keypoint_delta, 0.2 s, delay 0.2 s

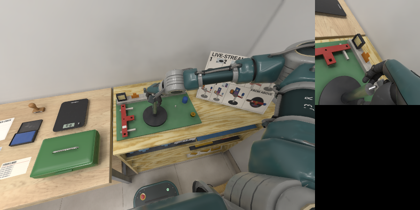R -16 479 377, 1 100 0, -69 1 73, 34, tips 15 22 124, 24 71 125, 6 71 126, -10 40 66, -22 39 60. Base. Head -13 53. Camera 632, 0 80 60, 100 0 0

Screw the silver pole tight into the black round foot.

R501499503517501519481500480t500500500m500500500r500500500l500500500 B500500500 E500500
